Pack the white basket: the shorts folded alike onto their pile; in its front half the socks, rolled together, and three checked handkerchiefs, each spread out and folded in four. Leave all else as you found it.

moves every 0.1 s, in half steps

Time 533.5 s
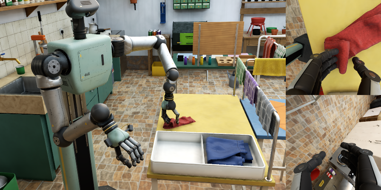C522 R485657477554574461560433456040t500470645i523528647m500528647r477528647e397665541 L534702651497600501595503468040t500562645i523504645m500504645r477504644e521586708

L500468500t500503500
L499472498t500504500
L499484498
hold
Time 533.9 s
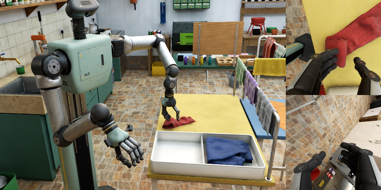C522 R485657477554574461560433456040t500470645i523528647m500528647r477528647e397665541 L534697651497600501595503468044t500566645i523504645m500504644r477504644e520585710

hold
hold
L493494503498496494500t500479502i500484503m500484503r500484503
L488488504497492490500t500469500i500464502m500465502r500464502
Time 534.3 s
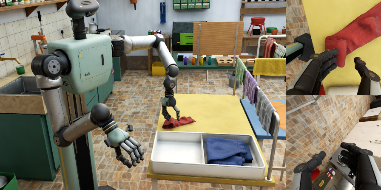C522 R485657477554575461560433456040t500470645i523528647m500528647r477528647e397665541 L534697651499600500595501470045t500564646i523502645m500502645r477502645e519585711

L487486506497492487500t500472499i500468501m500468502r500468502
L487486506497492487500i500478500r500478500
L487488506497492487500i500487500m500487500r500487500
L488488507497492487500i500492500
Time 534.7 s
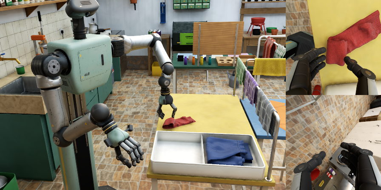C522 R485657477554574461560433456040t500470645i523528647m500528647r477528647e397665541 L532694653508600498597492476049t500537645i523470647m500470647r477470647e514584717

L488488507498490488500r500495500
L487488506498490488500
L487488506496492488500
L488488507496492488500
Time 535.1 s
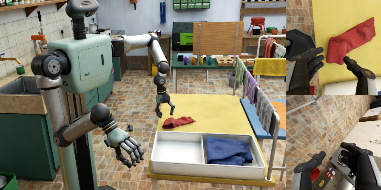C522 R485657477554574461560433456040t500470645i523528647m500528647r477528647e397665541 L530692654516599497597484482052t500536645i523465647m500466647r477466647e508584721

L493492503
L496496501500498497500
L499498498
hold
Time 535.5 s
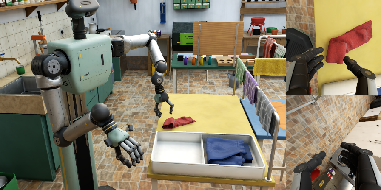C522 R485657477554574461560433456040t500470645i523528647m500528647r477528647e397665541 L529691654521598497597479485053t500536645i523465647m500466647r477466647e507584722

L500498500t500498500i500502500m500502500r500502500
L514498499501494504500t500495500i500505500m500506500r500506500
L529498495501490507500
L538500493500488510500t500495500i500506500r500506500
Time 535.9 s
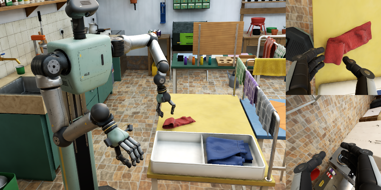C522 R485657478554574461560433456040t500470645i523528647m500528647r477528647e397665541 L533691654518598498598482489046t500533645i523469647m500470647r477469647e509584720

L539502494500486510500t500499500i500501500r500501500
L535504495500486510500t500495499i500503499m500503499r500503499
L530504496500488510500t500497500i500502500m500501500r500501500
L530504496499488508500m500502499r500502499
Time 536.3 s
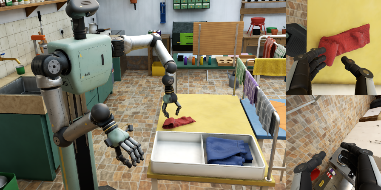C522 R485657477554574461560433456040t500470645i523528647m500528647r477528647e397665541 L541692653510600499600490499039t500530645i523472646m500473647r477473647e515584715

L529504497501488507500i500501500m500499500r500501500
L527506499502488509500r500500499
L526506497500486510500m500499500r500499500
L524508498500486510500
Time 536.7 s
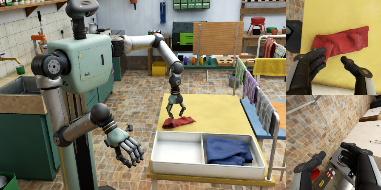C522 R485657477554574461560433456040t500470645i523528647m500528647r477528647e397665541 L547694653503600500600497509039t500529645i523473647m500473646r477473646e519584711

L524508501499488508500
L522512502499490508500
L522516502499490508500
L520518502498490510500
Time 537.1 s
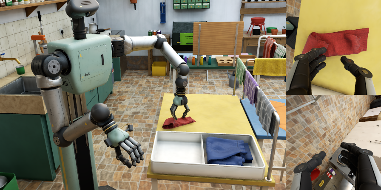C522 R485657477554574461560433456040t500470645i523528647m500528647r477528647e397665541 L553697653495600499598505517039t500529645i523473647m500473646r477473646e523585706

L518518503498488510500
L514518504499490508500
L508516504498490507500
L503514500
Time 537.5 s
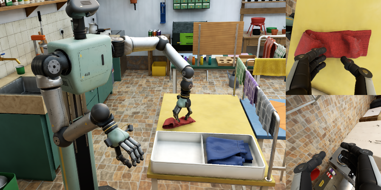C522 R485657477554575461560433456040t500470645i523528647m500528647r477528647e397665541 L556702654488599497596512525039t500529645i523473647m500473646r477473646e526587702

L497512500
L496510501
L497510500
L496510498
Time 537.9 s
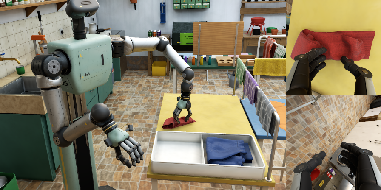C522 R485657477554574461560433456040t500470645i523528647m500528647r477528647e397665541 L556705654488599496596512526039t500529645i523473647m500473646r477473646e526588701

L494510499
hold
hold
hold
L497498500
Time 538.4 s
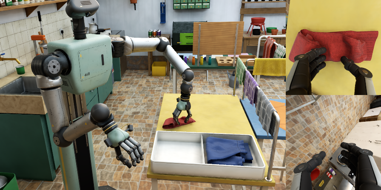C522 R485657477554574461560433456040t500470645i523528647m500528647r477528647e397665541 L556706654488599497596512526039t500529645i523473647m500473646r477473646e527588701

hold
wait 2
L496498501500502500500t500502500i500498500m500499500r500499500
L493498501502504499500t500506500i500495500m500495500r500495500
L493498501502504499500t500511500i500491500m500492500r500492500
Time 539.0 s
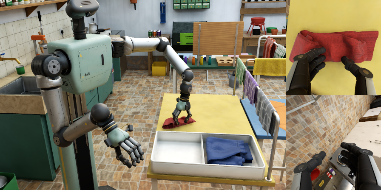C522 R485657477554574461560433456040t500470645i523528647m500528647r477528647e397665541 L555706654489599497596512524043t500531645i523470647m500470646r477470646e526588701

L493498501500504500500t500515499i500489500m500489500r500489500
L493498501500504500500t500518499i500488500m500488500r500488500
L493498501500504497500t500520498i500488500m500488500r500488500
L494498499500504497500t500521498i500488500m500488500r500488500
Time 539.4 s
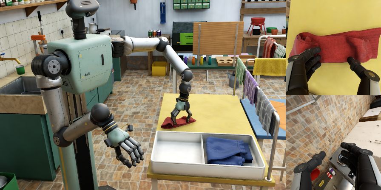C522 R485657477554574461560433456040t500470645i523528647m500528647r477528647e397665541 L554706654489599498597511521075t500549644i523457647m500457647r477457646e526588702

L494498499502504499500t500518498i500491500m500491500r500491500
L493498501500504500500t500513499
L493496501499504498500t500499501e503494497
L493496501500506497500t500494502
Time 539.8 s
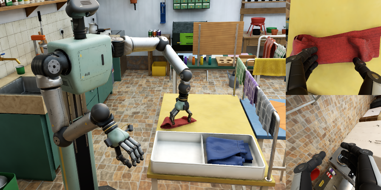C522 R485657477554574461560433456040t500470645i523528647m500528647r477528647e397665541 L554706654490600498598510518093t500561643i523450647m500450647r477450646e526587702

L493498501t500491502
L491500502500504500500t500493501
L493498501500504500500
L493498501502504499500
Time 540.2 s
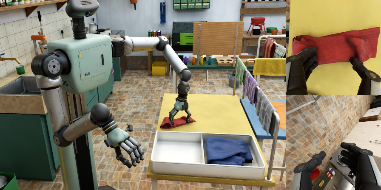C522 R485657477554574461560433456040t500470645i523528647m500528647r477528647e397665542 L553706654491600499598510515086t500554645i523450647m500450647r477450646e526587702

L493498501500504497500t500498500
L493498501500504497500
L491498502502504499500
L493498501500506500500
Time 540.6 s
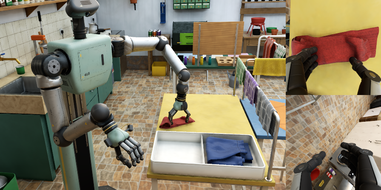C522 R485657477554574461560433456040t500470645i523528647m500528647r477528647e397665542 L552706655492600500599508512085t500553645i523450647m500450647r477450646e525587703

L493498501499506498500
L493498501
L493498501502504499500
hold
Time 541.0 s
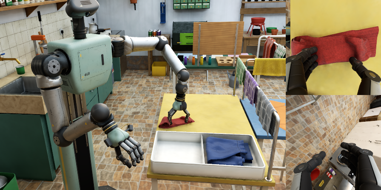C522 R485657477554574461560433456040t500470645i523528647m500528647r477528647e397665542 L550706655493600500599507508085t500552645i523450647m500450647r477450646e525587703

hold
hold
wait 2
L502482499t500496500i500503500m500504500r500504500
L504468499t500493500i500507500m500507500r500507500
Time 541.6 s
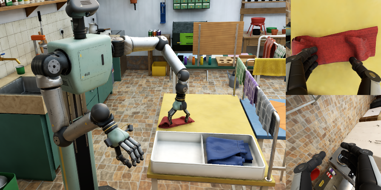C522 R485657477554574461560433456040t500470645i523528647m500528647r477528647e397665542 L551705655493600500599507508084t500552645i523450647m500450647r477450646e525587704

L503466497t500490500i500510500m500510500r500510500
L502468499t500491500i500505500m500505500r500505500
L500474500499500498500i500505500m500505500r500505500
L499480498t500502500i500501500m500501500r500501500
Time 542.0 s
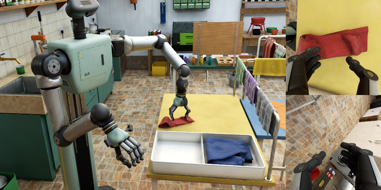C522 R485657477554574461560433456040t500470645i523528647m500528647r477528647e397665542 L552699655493600500599507508067t500543645i523458647m500458647r477458646e523585706

L494486499501502494500t500497500i500506500m500506500r500506500
L492488499500504490500t500498500i500502500m500502500r500502500
L487488500500506487500t500496500
L483488498501506489500t500499500m500499500
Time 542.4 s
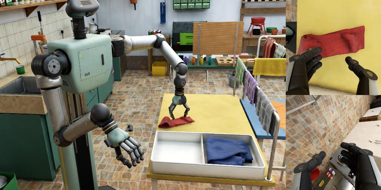C522 R485657477554575461560433456040t500470645i523528647m500528647r477528647e397665542 L551696655500600500600500505062t500541645i523461647m500462647r477462646e520584709

L480490498500504490500
L478492498498504488500
L473492498500504487500
L470492498501504489500
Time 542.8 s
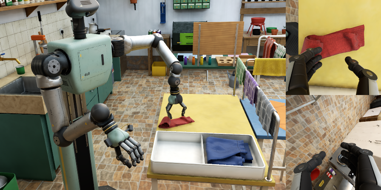C522 R485657477554574461560433456040t500470645i523528647m500528647r477528647e397665542 L547694654508600499600492502062t500541645i523461647m500461647r477461646e517584713

L468492498500504490500
L465492498500504490500
L462494497498504488500
L459494497498504488500
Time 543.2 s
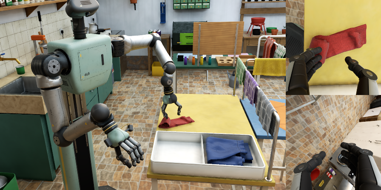C522 R485657477554574461560433456040t500470645i523528647m500528647r477528647e397665542 L540693654517599499599483499062t500541645i523461647m500461647r477461646e513584717

L456494499501504489500
L455496498501506489500
L452498498500506490500
L450498499500504490500
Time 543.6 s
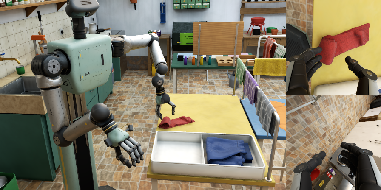C522 R485657477554574461560433456040t500470645i523528647m500528647r477528647e397665542 L530693653525597498597475495062t500541645i523461647m500461647r477461646e510584720

L469498499
L489498499
hold
hold
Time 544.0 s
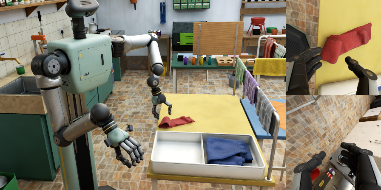C522 R485657477554574461560433456040t500470645i523528647m500528647r477528647e397665542 L526693653527596498596473494062t500541645i523461647m500461647r477461646e509584720

L490506500499504496500
L483514501498508491500
L480518503498510491500
L484518505499510493500
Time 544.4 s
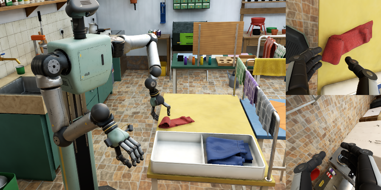C522 R485657477554574461560433456040t500470645i523528647m500528647r477528647e397665542 L524695653531595496594468490062t500541645i523461647m500461647r477461646e507585722

L485518504499510493500
L488518502500510490500
L491518502498508491500
L493518503498506494500
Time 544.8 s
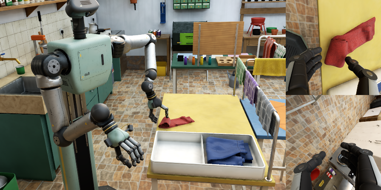C522 R485657477554575461560433456040t500470645i523528647m500528647r477528647e397665542 L522700654536593493591463483062t500541645i523461647m500461647r477461646e506585723

L494518505499506496500
L494520502499506496500
L496522501499506496500
L497520503499506496500
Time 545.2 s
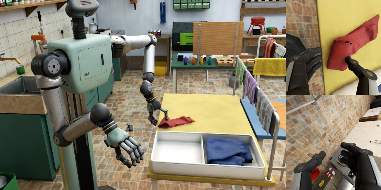C522 R485657477554574461560433456040t500470645i523528647m500528647r477528647e397665542 L522705655539592491589460479062t500541645i523461647m500461647r477461646e507586722

hold
L497502500
hold
hold
hold
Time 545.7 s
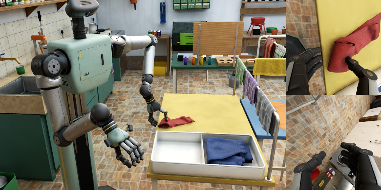C522 R485657477554574461560433456040t500470645i523528647m500528647r477528647e397665542 L521706655540591490589459478062t500541645i523461647m500461647r477461646e508587721

L498502501
L498506501
L497508500e503508497
L497506500e503508497
